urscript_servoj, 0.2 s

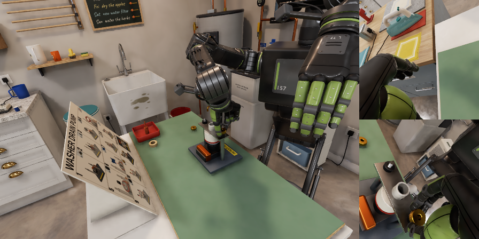R joints 115 14 -118 65 140 -113 -147, 461 -127 154, 1 1 -100, -98 -22 -1, 17, tips 15 30 124, 24 60 125, 6 63 125, -10 40 64, -21 39 57. L joints 101 24 -59 90 65 -108 55, 527 95 304, 0 0 -100, -100 0 0, 96, tips 15 12 123, 21 -106 124, 4 -106 125, -13 -107 122, -28 -104 102. Torso joints 404. Base. Camera 911 131 496, -62 -61 -49, -64 76 -12
servoj([1.9986, 0.2409, -2.0644, 1.1321, 2.4489, -1.9701, -2.5738]) # right
rq_move(210) # right
set_thumb([0.015, 0.030, 0.124]) # right
set_index([0.024, 0.060, 0.125]) # right
set_middle([0.006, 0.063, 0.125]) # right
set_ring([-0.010, 0.040, 0.064]) # right
set_little([-0.021, 0.039, 0.057]) # right
servoj([1.7642, 0.4133, -1.0275, 1.5670, 1.1333, -1.8898, 0.9674]) # left
rq_move(0) # left
set_thumb([0.015, 0.012, 0.123]) # left
set_index([0.021, -0.106, 0.124]) # left
set_middle([0.004, -0.106, 0.125]) # left
set_ring([-0.013, -0.107, 0.122]) # left
set_little([-0.028, -0.104, 0.102]) # left
set_torso([0.404])
set_base([0.000, 0.000, 0.0000])

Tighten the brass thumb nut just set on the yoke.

servoj([1.9957, 0.3092, -2.0651, 1.1389, 2.5595, -1.8735, -2.2987]) # right
rq_move(250) # right
set_thumb([0.017, 0.050, 0.118]) # right
set_index([0.022, 0.050, 0.121]) # right
set_middle([0.005, 0.053, 0.121]) # right
set_ring([-0.010, 0.040, 0.061]) # right
set_little([-0.020, 0.039, 0.055]) # right
servoj([1.7638, 0.4134, -1.0274, 1.5687, 1.1333, -1.8902, 0.9686]) # left
